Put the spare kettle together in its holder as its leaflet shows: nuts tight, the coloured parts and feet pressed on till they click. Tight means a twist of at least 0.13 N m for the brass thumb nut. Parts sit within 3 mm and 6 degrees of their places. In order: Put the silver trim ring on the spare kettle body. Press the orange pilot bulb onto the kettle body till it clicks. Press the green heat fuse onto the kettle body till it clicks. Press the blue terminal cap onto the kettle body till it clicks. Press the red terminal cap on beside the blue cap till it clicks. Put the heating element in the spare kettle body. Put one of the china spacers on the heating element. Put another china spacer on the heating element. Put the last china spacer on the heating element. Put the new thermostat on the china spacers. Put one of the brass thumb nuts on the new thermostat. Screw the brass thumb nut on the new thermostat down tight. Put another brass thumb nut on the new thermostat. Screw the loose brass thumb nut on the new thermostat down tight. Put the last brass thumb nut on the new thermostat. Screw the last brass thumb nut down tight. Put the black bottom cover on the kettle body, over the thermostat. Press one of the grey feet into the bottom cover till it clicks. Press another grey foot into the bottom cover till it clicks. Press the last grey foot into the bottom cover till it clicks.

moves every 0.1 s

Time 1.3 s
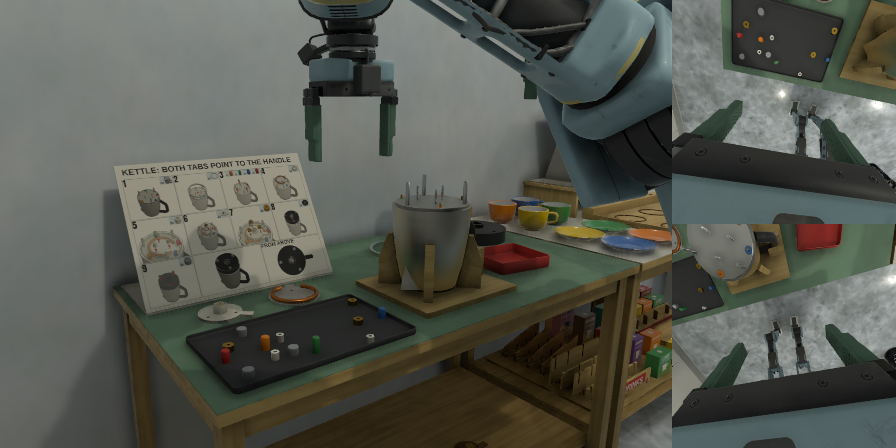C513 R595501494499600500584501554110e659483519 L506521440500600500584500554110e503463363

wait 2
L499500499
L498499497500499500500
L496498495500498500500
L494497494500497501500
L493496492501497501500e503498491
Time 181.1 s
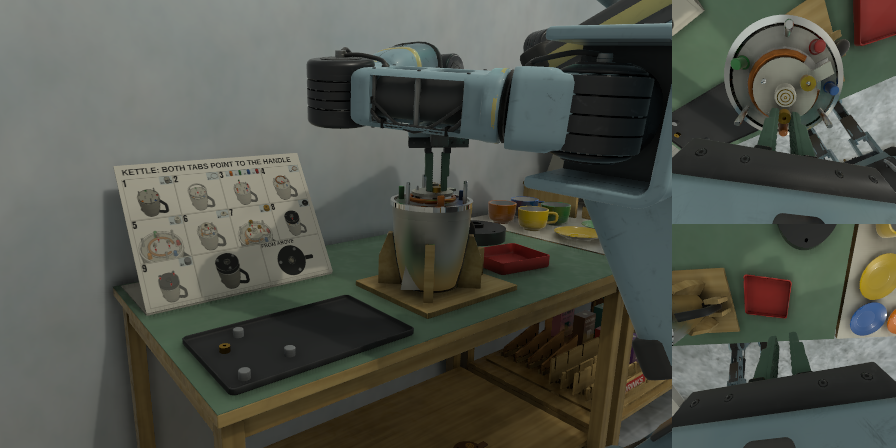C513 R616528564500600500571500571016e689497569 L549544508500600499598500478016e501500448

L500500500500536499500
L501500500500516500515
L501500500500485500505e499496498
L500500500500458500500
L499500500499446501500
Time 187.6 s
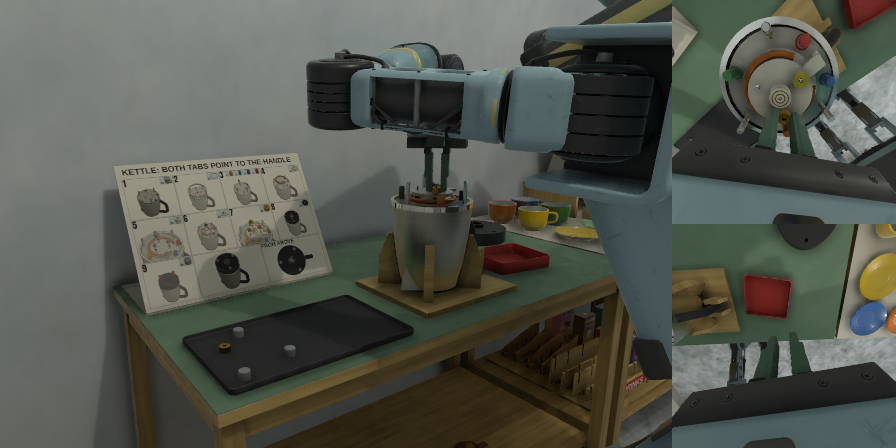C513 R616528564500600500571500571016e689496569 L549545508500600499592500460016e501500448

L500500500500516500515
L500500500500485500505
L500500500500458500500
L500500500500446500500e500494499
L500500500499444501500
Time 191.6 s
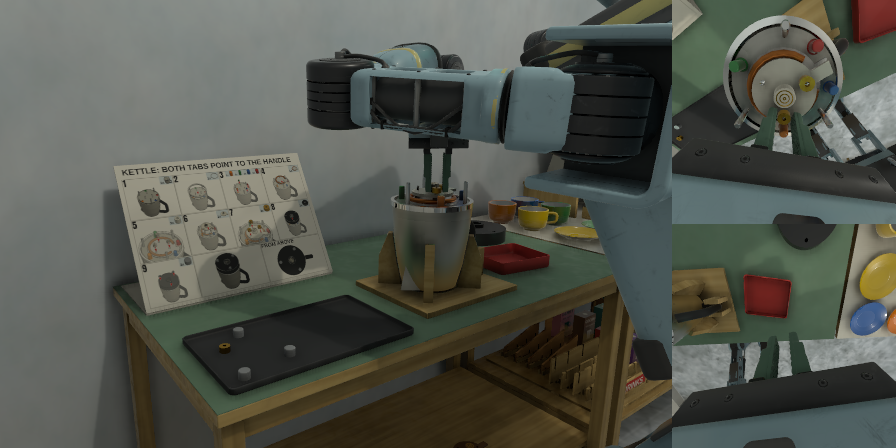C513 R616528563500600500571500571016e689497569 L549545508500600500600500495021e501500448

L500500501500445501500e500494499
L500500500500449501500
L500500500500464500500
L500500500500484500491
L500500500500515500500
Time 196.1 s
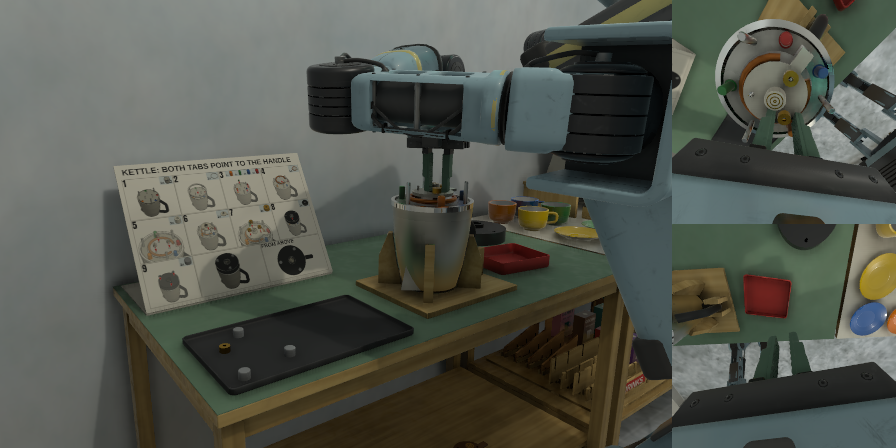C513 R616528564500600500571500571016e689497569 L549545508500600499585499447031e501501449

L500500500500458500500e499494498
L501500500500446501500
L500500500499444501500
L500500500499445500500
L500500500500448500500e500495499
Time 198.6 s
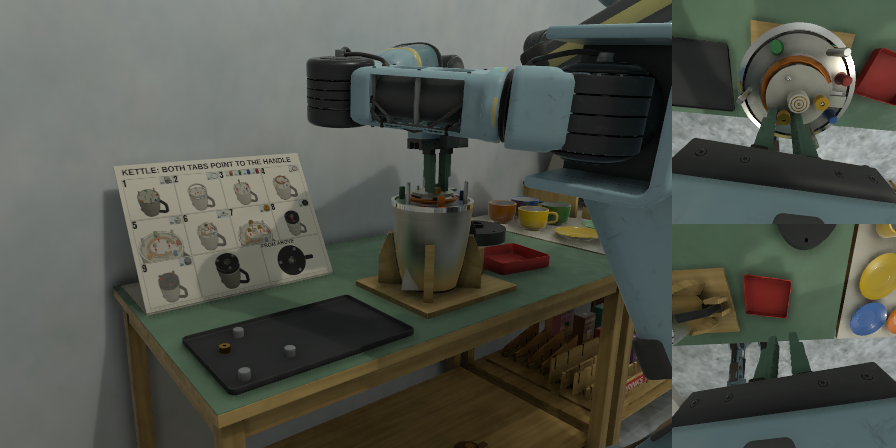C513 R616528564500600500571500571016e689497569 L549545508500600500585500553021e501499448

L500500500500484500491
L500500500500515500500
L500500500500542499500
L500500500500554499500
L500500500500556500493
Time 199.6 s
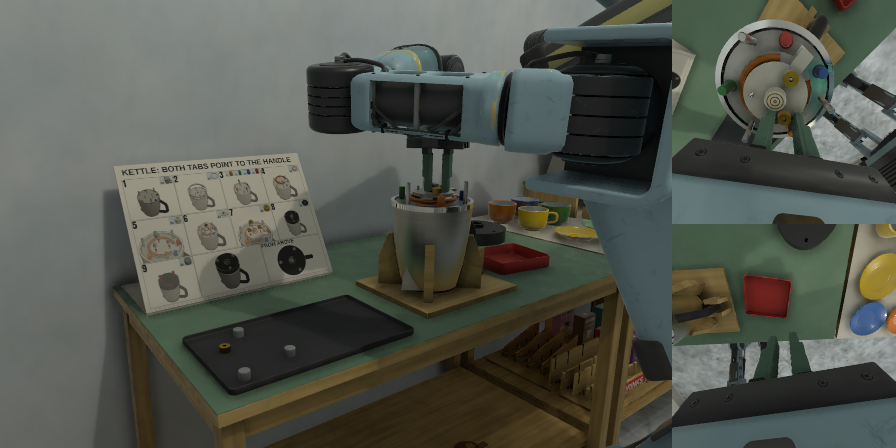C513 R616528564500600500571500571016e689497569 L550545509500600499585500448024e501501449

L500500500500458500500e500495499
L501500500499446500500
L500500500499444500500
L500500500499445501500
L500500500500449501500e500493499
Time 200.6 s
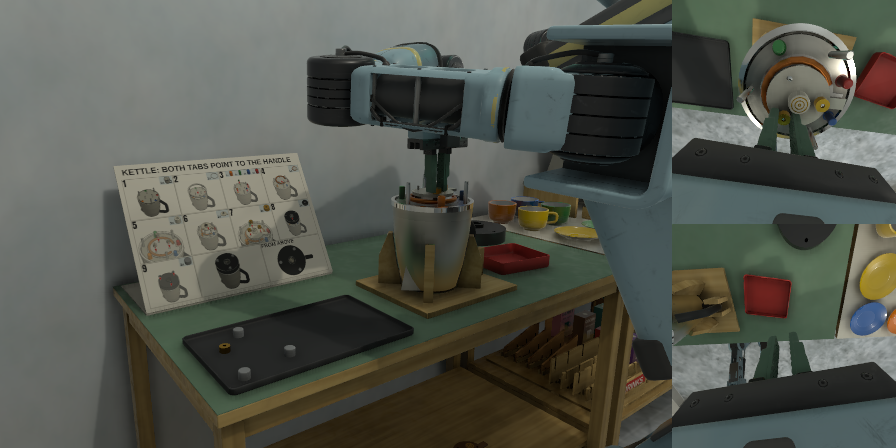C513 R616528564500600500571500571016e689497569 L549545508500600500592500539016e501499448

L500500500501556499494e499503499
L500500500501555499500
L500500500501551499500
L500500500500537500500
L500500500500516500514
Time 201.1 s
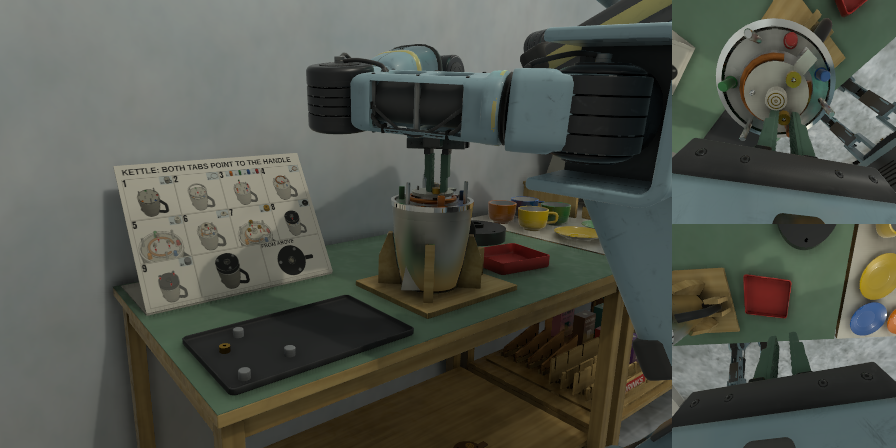C513 R616528564500600500571500571016e689497569 L550545508500600500589500454016e501501449

L499500500500485500505
L499500500500458500500e500495499
L500500500499446501500
L500500500499444501500
L501500500500445500500e499495498
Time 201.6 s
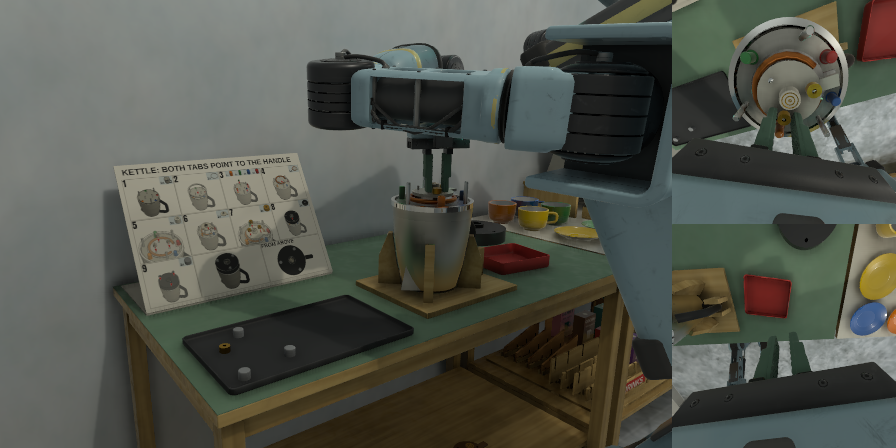C513 R616528563500600500571500571016e689497569 L549545509500600499599500516021e501500448

L500500500500449500500
L500500500500464500500
L500500500500484500491
L500500500500515500500
L500500500500542500500
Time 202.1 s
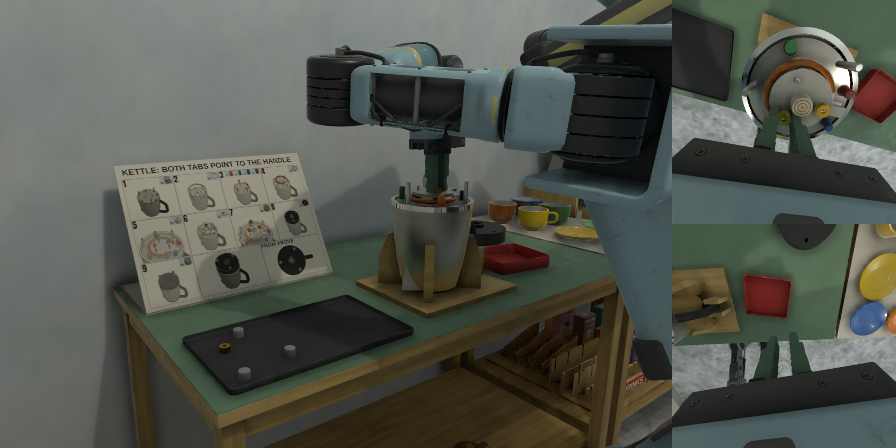C513 R616528563500600500571500571016e689497569 L549545508500600500583500556017e501499448

L500500500500554500500e501502502
L500500500500556499493
L500500500501555499504
L500500500501551499500
L499500500500536500500e500500500
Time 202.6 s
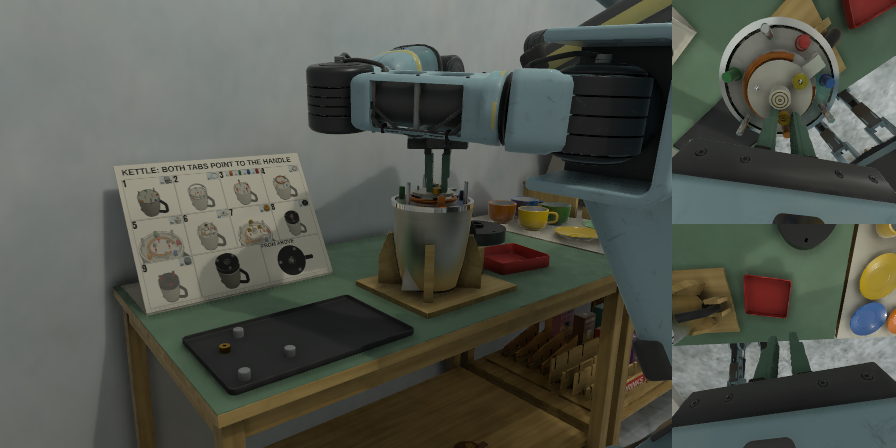C513 R616528563500600500571500571016e689497569 L550545508500600500592500460017e501501448

L500500500500516500515
L500500500500485500504
L500500500500458500500
L500500500499446501500e499495498
L500500500499444501500
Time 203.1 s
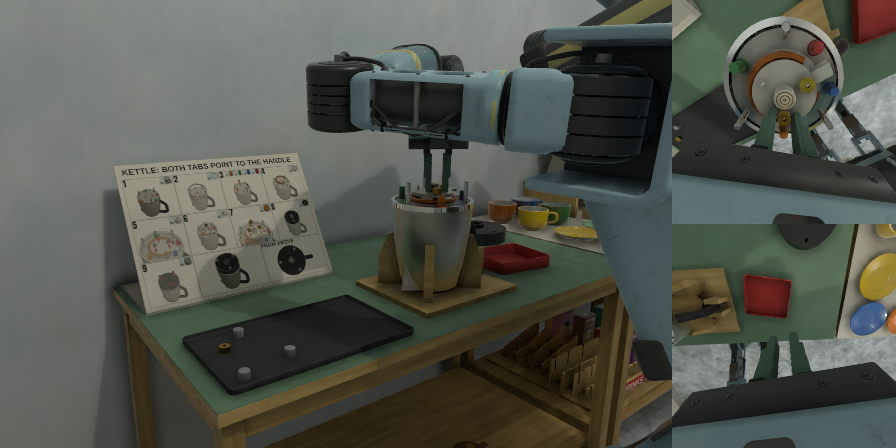C513 R616528563500600500571500571016e689497569 L549545508500600500600500495021e501500448

L500499500500445501500
L500500500500449500500
L500500500500464500500e500495499
L500500500500484500491
L500500500500515500500
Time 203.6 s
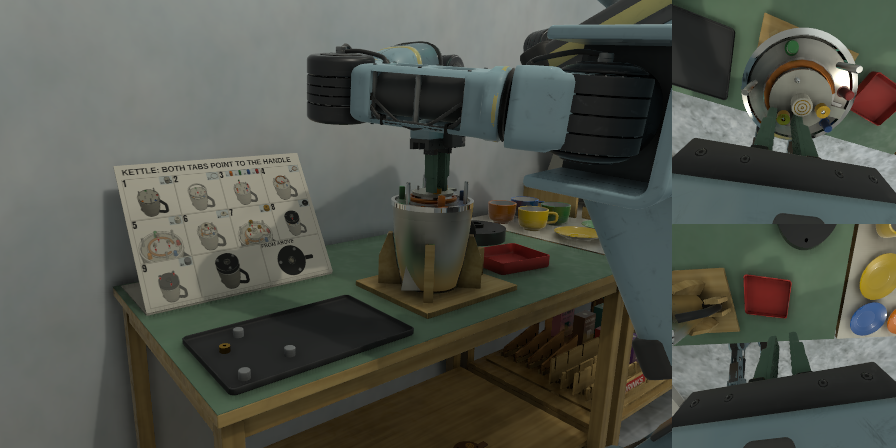C513 R616528564500600500571500571016e689497569 L550545508500600500577500564019e501498448

L500501500500542499500
L500500500500554499500
L500500500501556499500e501503502
L500500500501555500495
L500501500501552500500
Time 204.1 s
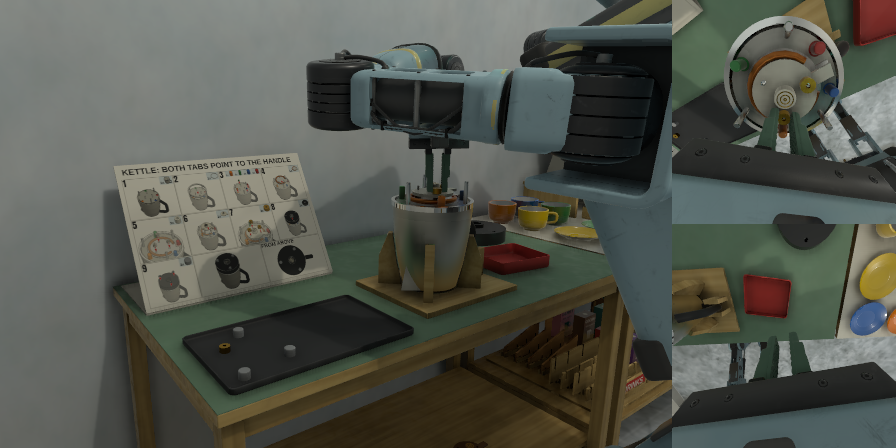C513 R616528563500600500571500571016e689497569 L550545508500600500598500478016e501500448

L499501500500536500500
L499500500500515500515
L499500500500485500505e499497498
L500501500500459500500
L500500500499447500500
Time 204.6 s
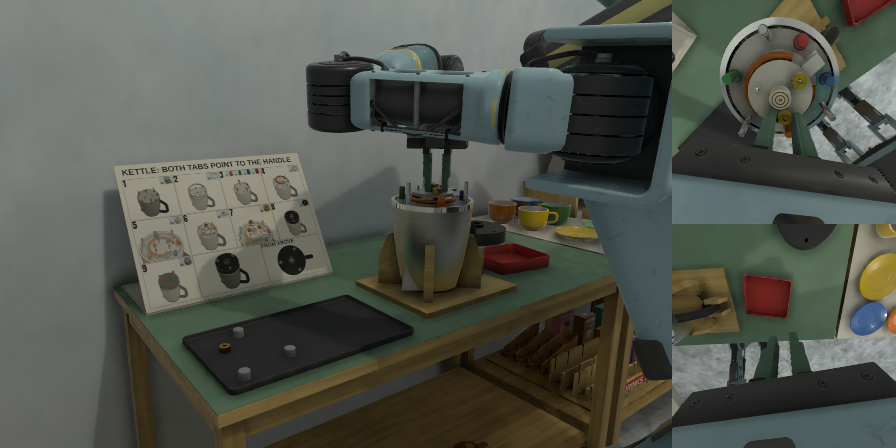C513 R616528564500600500571500571016e689497569 L549545508500600500597500475021e501501448

L500500500499444500500e500493499
L500500500499445501500
L500500500500449501500
L500500500500463500500
L500499500500480500500
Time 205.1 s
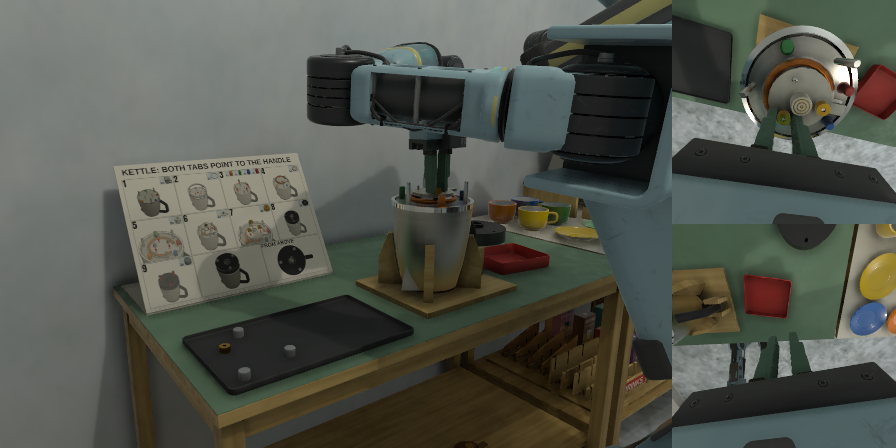C513 R616528564500600500571500571016e689497569 L549545508500600500579500562021e501498448

L500500500500492500500
hold
L500500500
hold
L500500500500504500491
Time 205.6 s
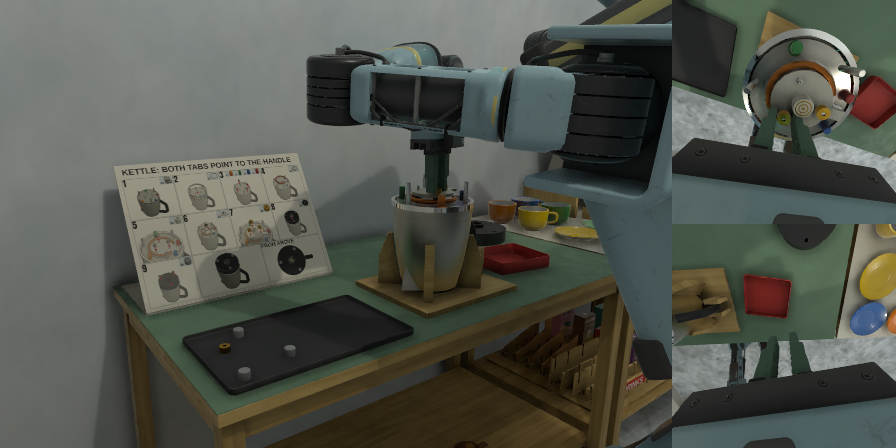C513 R616528564500600500571500571016e689497569 L549545508500600500574500567021e501498448

L500500500500523500500
L500500500500544500500
L500500500500554499500e501502502
L500500500501556499493
L500500500501555499504
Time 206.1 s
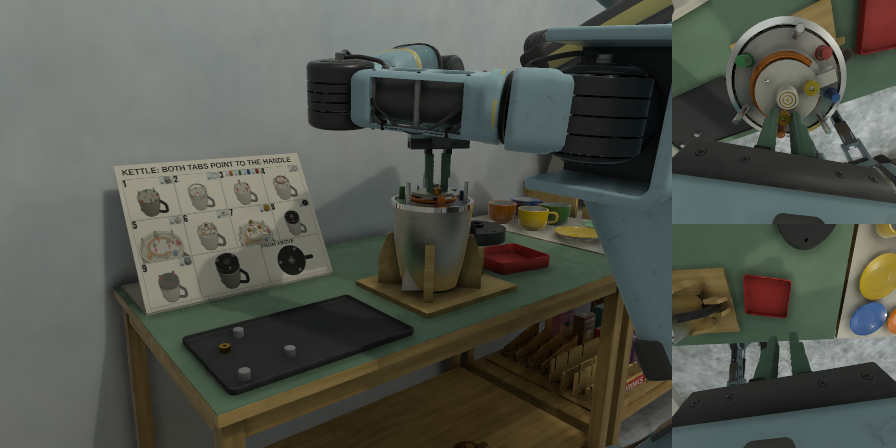C513 R616528564500600500571500571016e689497569 L550545508500600500599500487017e501500448

L500500500500551499500
L500500500500536500500
L500500500500516500515e499498498
L499500500500485500504
L499500500500458500500
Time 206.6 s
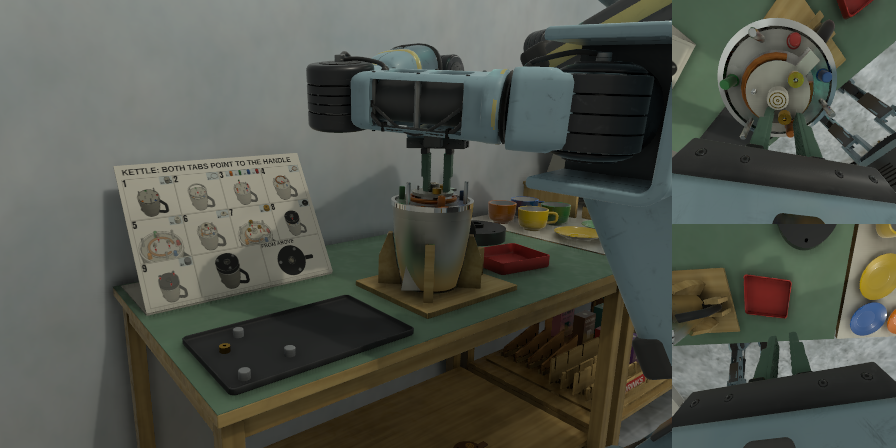C513 R616528563500600500571500571016e689496569 L549545508500600500594500465022e501501448

L500501500500446500500
L500500500499445501500e501494501
L500500500499445501500
L501499500500449500500
L500500500500464500500
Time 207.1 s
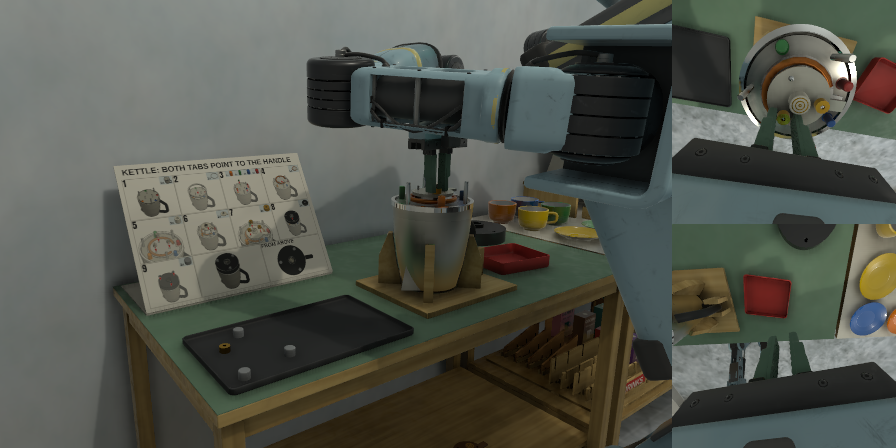C513 R616528564500600500571500571016e689497569 L550545508500600500585500552021e501499448

L500500500500484500491
L500500500500515500500e501498501
L500500500500542500500
L500500500500554499500
L500500500501555499500e499504499
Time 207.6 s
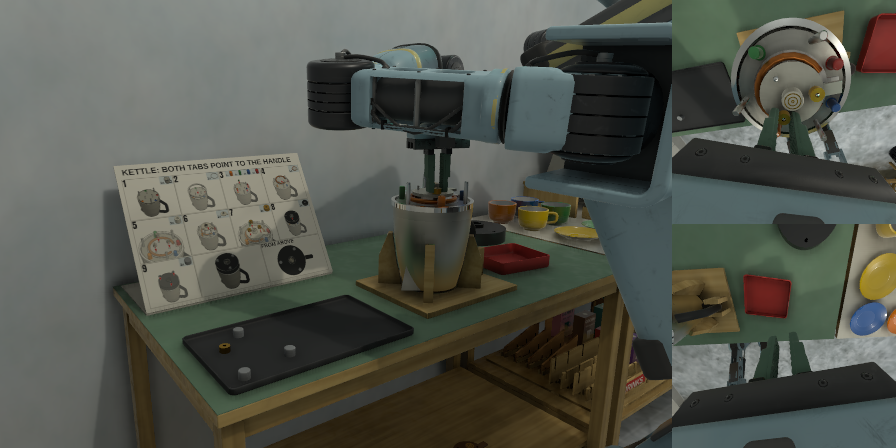C513 R616528564500600500571500571016e689497569 L550545508500600499598500519016e501500448

L500500500501555499494
L500500500501552500500
L500500500500536500500
L499500500500515500514
L499500500500485500505
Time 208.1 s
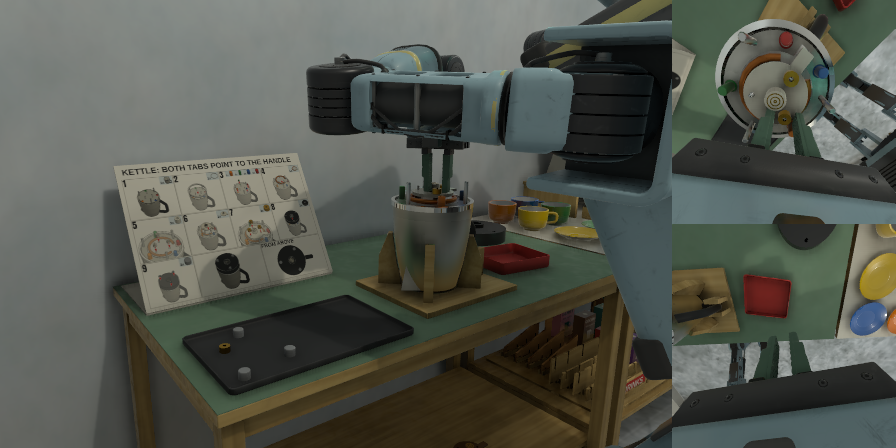C513 R616528564500600500571500571016e689497569 L549545508500600500587500450029e501501449

L500500500500459500500e499495498
L500500500499446500500
L500500500499444501500
L500500500499445501500e501495501
L500500500500449500500
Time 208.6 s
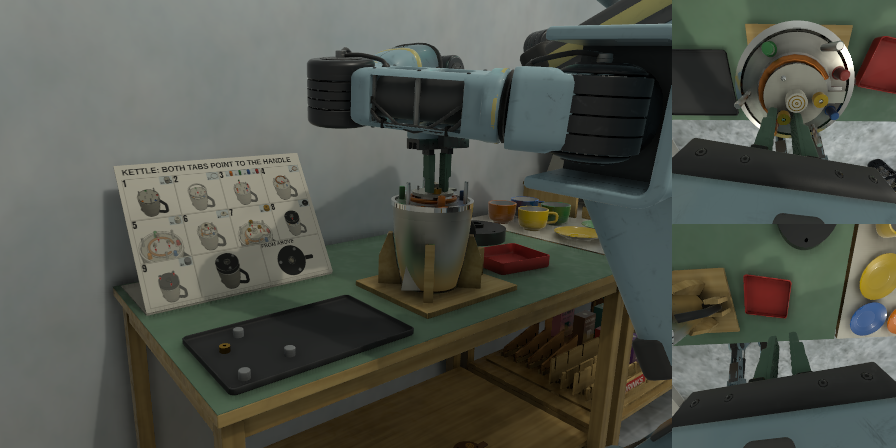C513 R616528564500600500571500571016e689497569 L549545508500600500590500544021e501499448

L500500500500464500500
L500500500500484500491
L500500500500515500500
L500500500500542500500e500501500
L500500500501554500500
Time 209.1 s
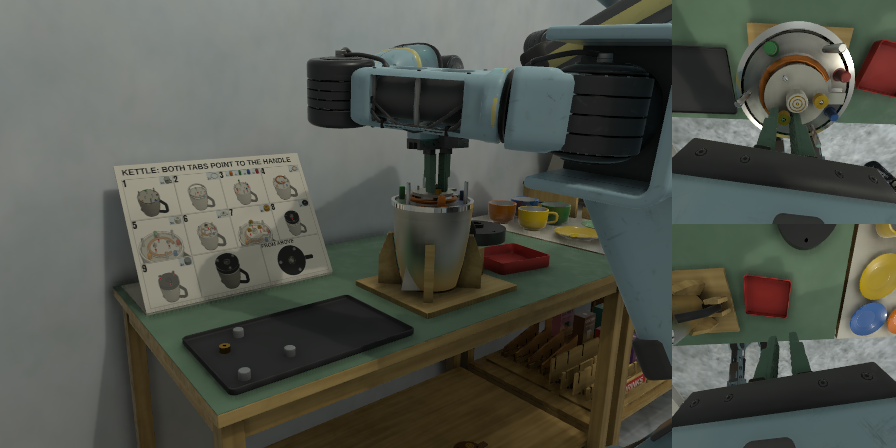C513 R616528564500600500571500571016e689497569 L549545508500600500596500529017e501499448

L500500500501555499500
L500500500500555499493
L500500500500551500504e501501502
L500500500500536500500
L499500500500516500515
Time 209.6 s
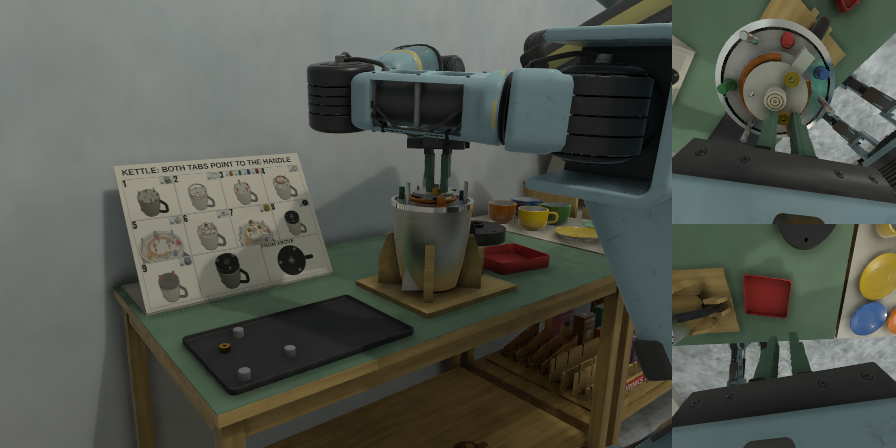C513 R616528563500600500571500571016e689497569 L550545508500600500586500449024e501501449

L499500500500485500504
L500501500500458500500
L501500500500447500500e500495499
L500500500499445500500
L500499500499445500500
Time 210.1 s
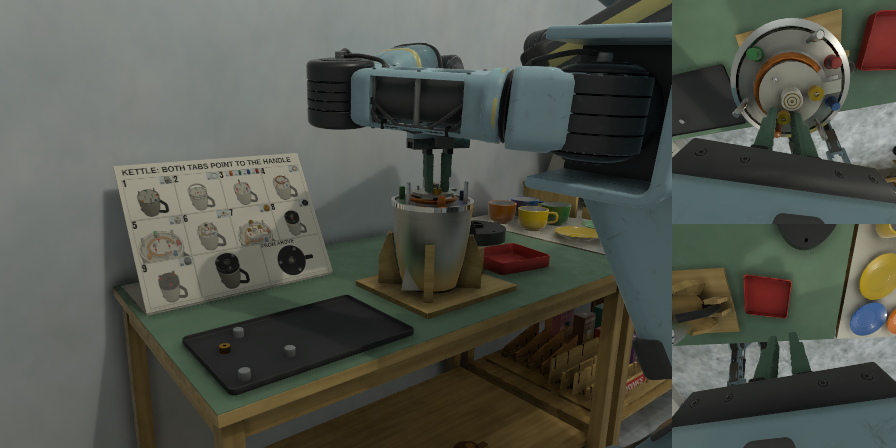C513 R616528563500600500571500571016e689497569 L549545508500600500597500526021e501500448

L500500500499448501500
L500500500500464501500e499495498
L500500500500484500491
L500500500500515500500
L500500500501542499500
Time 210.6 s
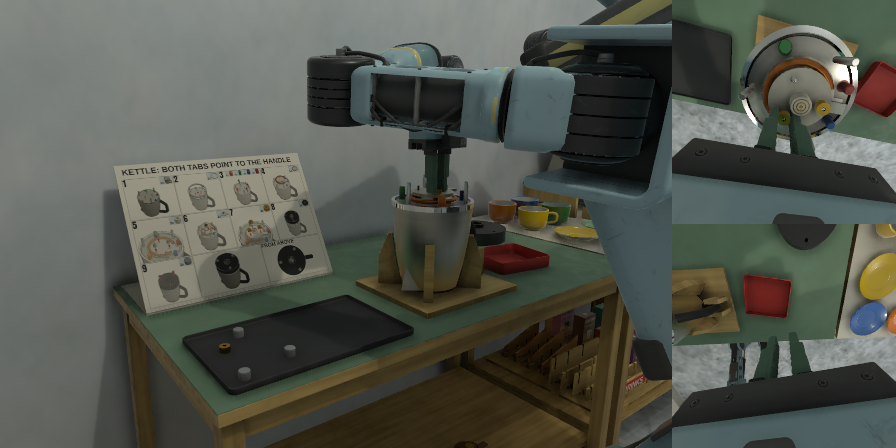C513 R616528563500600500571500571016e689497569 L549545508500600500583500556016e501499448

L500500500501554499500
L500500500500555500494e501502502
L500500500500555500500
L499500500501552499500
L499500500501536499500
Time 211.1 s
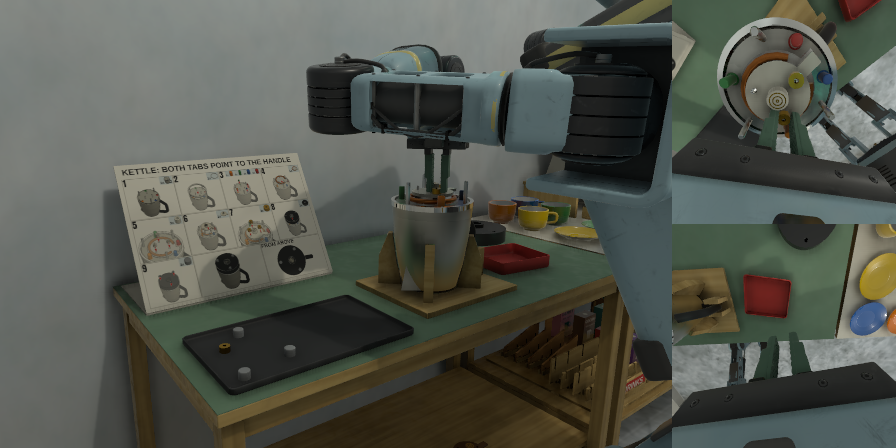C513 R616528564500600500571500571016e689497569 L550545508500600500589500454016e501501449

L500500500500516500515
L500500500500485500505e500495499
L500500500500458500500
L500500500499446501500
L500501500499444501500
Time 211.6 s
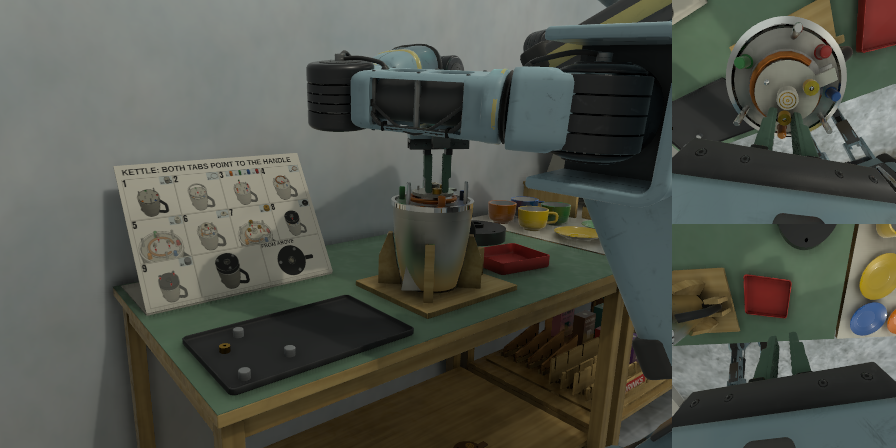C513 R616528563500600500571500571016e689497569 L549545508500600499600500506021e501500448

L500500500500445500500e500494499
L500500500500449500500
L500499500500464500500
L500500500500484500491
L500500500500515500500
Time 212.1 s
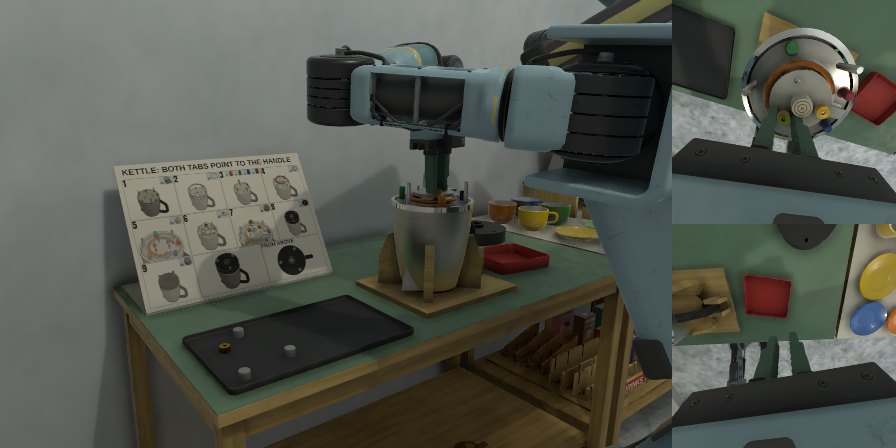C513 R616528563500600500571500571016e689497569 L549545508500600500577500564021e501499448

L500500500500542500500
L500500500500554500500e500503501
L500500500500555499500
L500500500500555499493
L500500500501552499504e500502500
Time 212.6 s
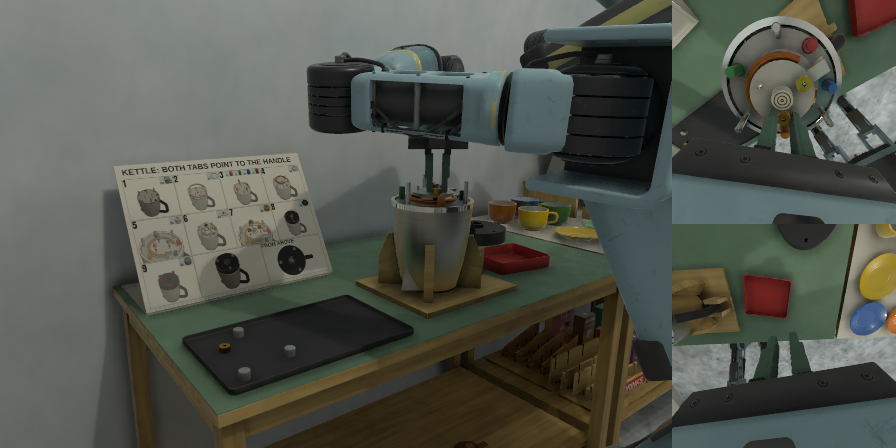C513 R616528564500600500571500571016e689497569 L550545509500600499595500468017e501501449

L499500500501536499500
L499501500500515500515
L499501500500485501504
L500500500500459501500
L500499500500446500500
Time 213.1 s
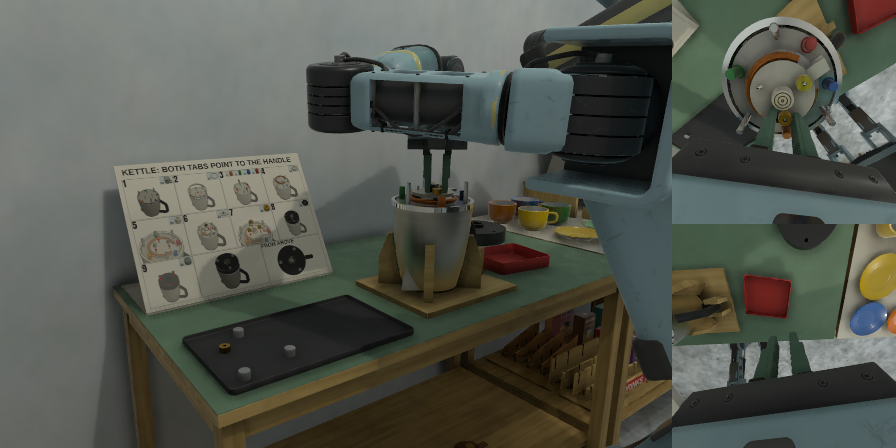C513 R616528564500600500571500571016e689497569 L549545509500600500599500485021e501501448

L500500500499444500500e500494499
L500500500499445500500
L501499500500449501500
L500500500500463500500
L500500500500480500500
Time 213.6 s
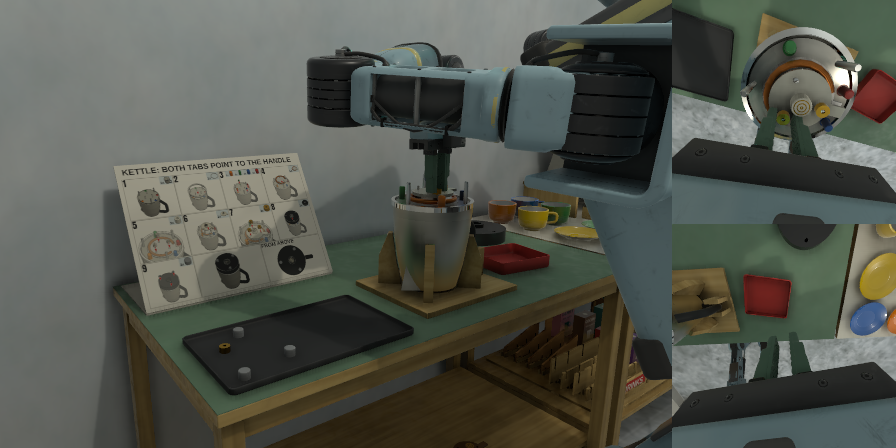C513 R616528564500600500571500571016e689497569 L549545509500600500577500564021e501499448

L500501500500492500500
hold
hold
L500500500500523500491
L500500500500547500500e499501499
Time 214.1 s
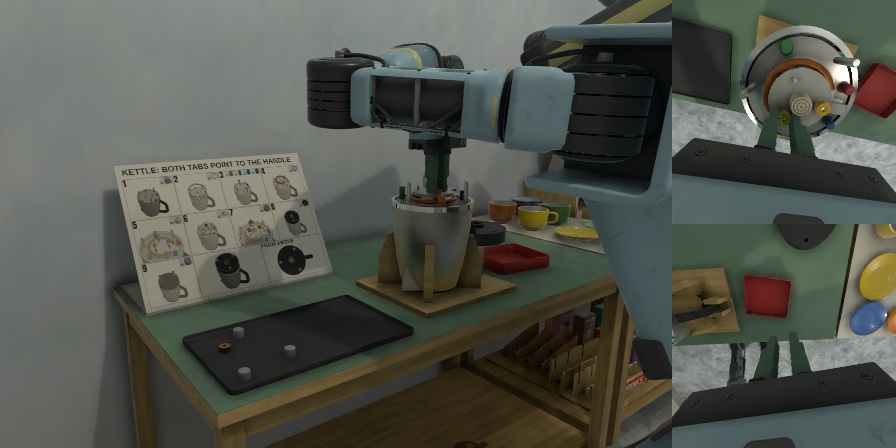C513 R616528564500600500571500571016e689497569 L549545508500600500588500548016e501499448

L500500500500555499500
L500500500500555499500
L500500500501555499495
L500500500501552499500e500502500
L499500500500537500500
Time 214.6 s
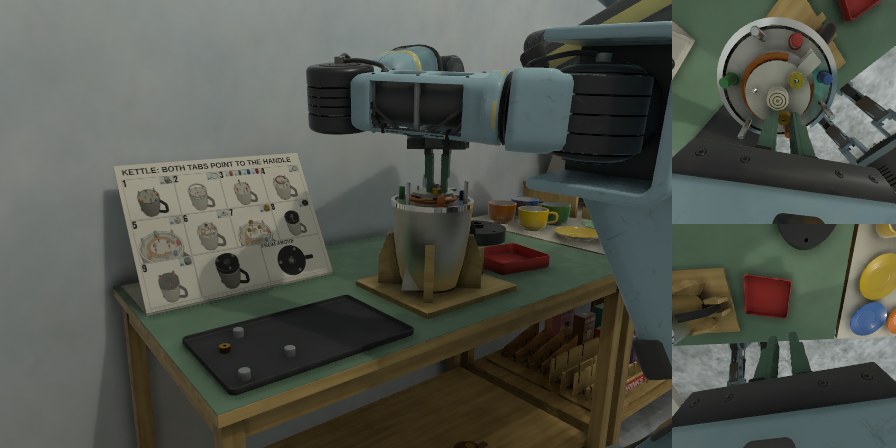C513 R616528564500600500571500571016e689497569 L550545508500600499589499454016e501501448

L499500500500516500515
L499500500500485500505
L500500500500458500500
L500500500500446501500e499495498
L500500500499445501500
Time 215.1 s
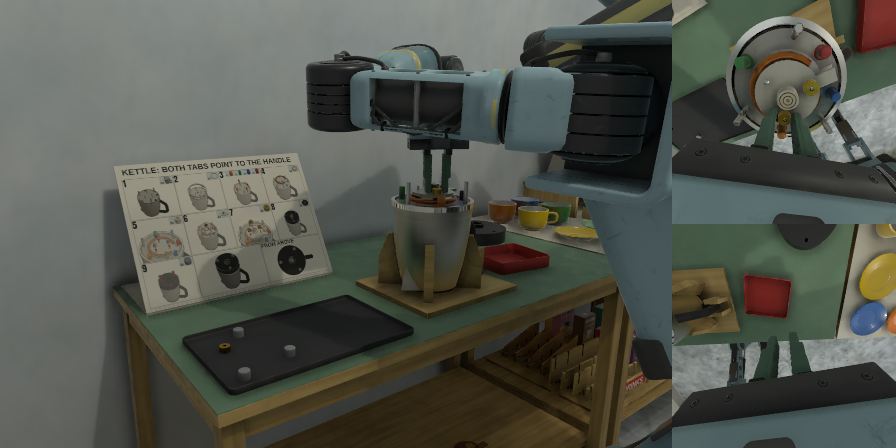C513 R616528563500600500571500571016e689497569 L549545508500600500600500506021e501500448

L500500500499448500500
L500500500500455500500
L500500500500473500500e499495498
L501500500500490500500
hold
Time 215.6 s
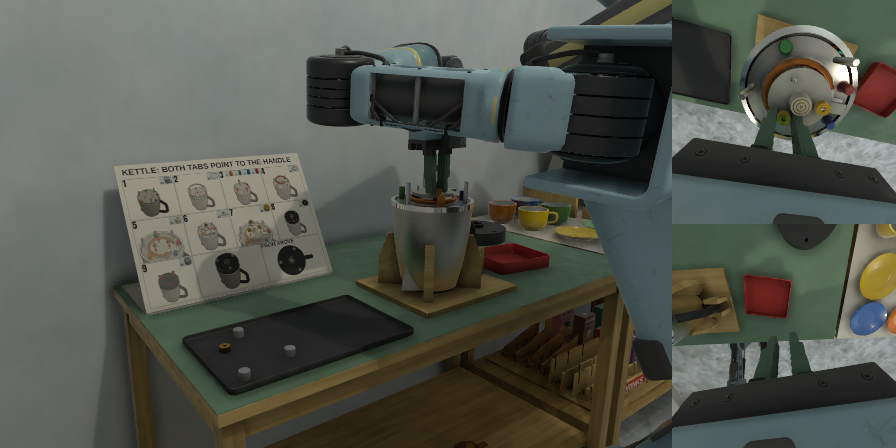C513 R616528563500600500571500571016e689497569 L550545508500600500583500556021e501499448

hold
L500500500500505500489
L500500500500511500500
L500500500500520500500
L500500500500528500500
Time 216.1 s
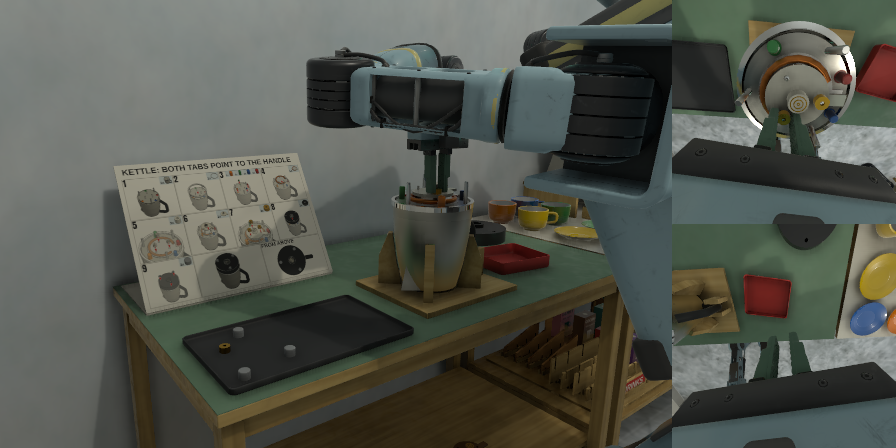C513 R616528563500600500571500571016e689497569 L550545508500600500593500537017e501499448

L500500500500532500500
L500500500500532500500
L500500500501532499500
L500500500501532499492e500501500
L499500500500532500500
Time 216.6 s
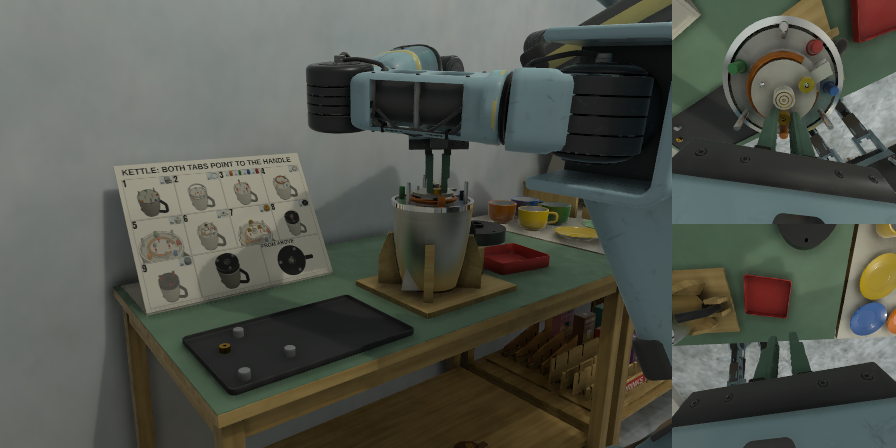C513 R616528563500600500571500571016e689497569 L550545508500600500598500478016e501501448

L499500500500529500515
L500500500500499500505
hold
hold
hold
hold
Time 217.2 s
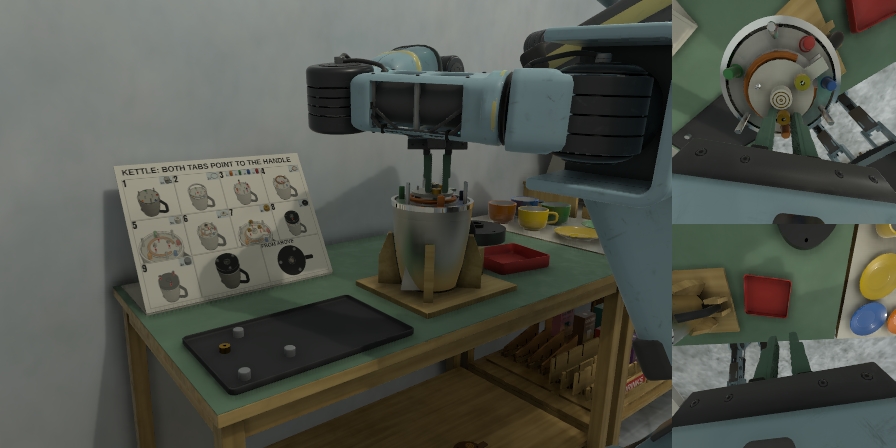C513 R616528564500600500571500571016e689497569 L550545508500600500596500474021e501501448

L500500500500484500500
L500500500500468500500
L500500500500462500500e499495498
L500500500499462500500
L500500500499462500500
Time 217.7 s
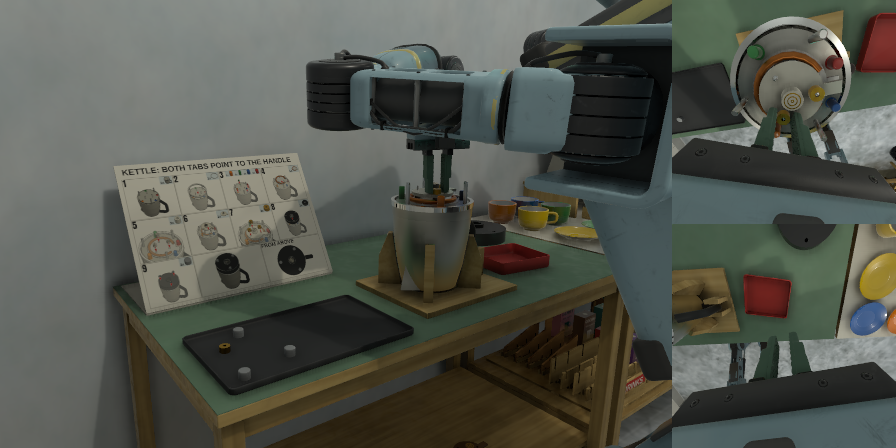C513 R616528563500600500571500571016e689497569 L550545508501600500597500525021e501500448

L500500500500464500500
L500500500500477500500
hold
hold
hold
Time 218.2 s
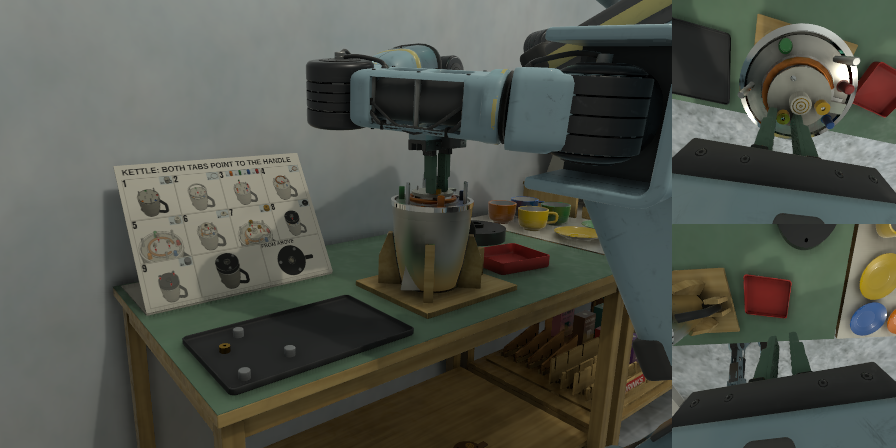C513 R616528564500600500571500571016e689497569 L550545508501600500583499556021e501500448

L500500500500505500489
L500500500500511500500
L500500500500520500500
L500500501501528500500e500499500
L500500500501531500500
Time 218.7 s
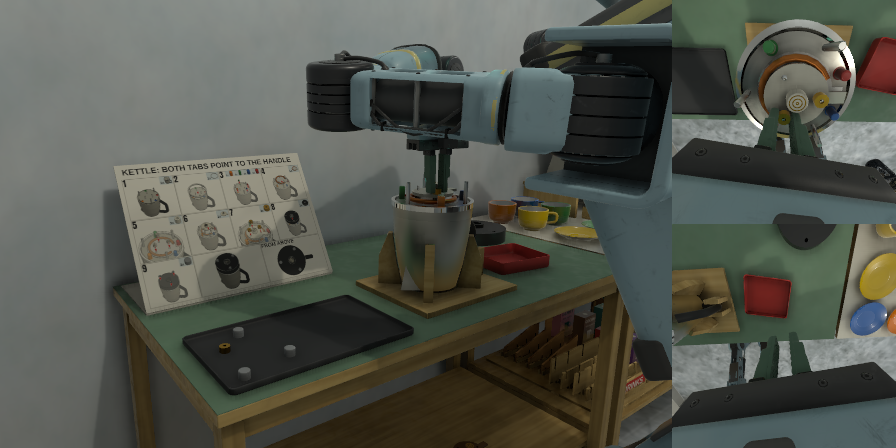C513 R616528564500600500571500571016e689497569 L549545508500600500595500531016e501500448

L500500500500493500500
hold
hold
L500500500500500500492
hold
L500500500500500500515
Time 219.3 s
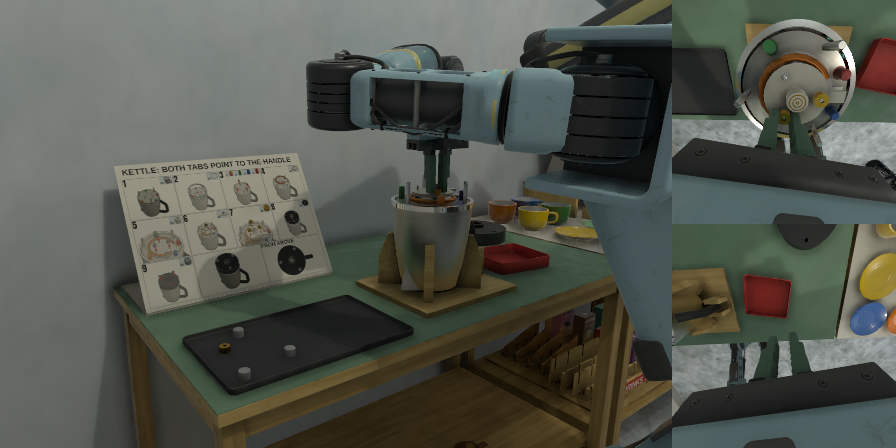C513 R616528564500600500571500571016e689497569 L549545508500600500593500537016e501500448

L500500500500500500508
hold
hold
hold
hold
L500489500
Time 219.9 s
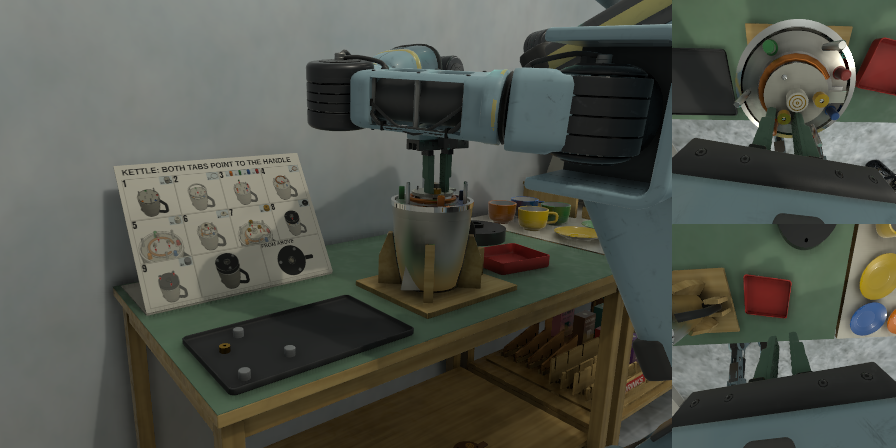C513 R616528564500600500571500571016e689497569 L549545508500600500593500537024e501500448

L498479499
L488474492500499500500
L476476484
L465486477500498500500
L459498472500497500510
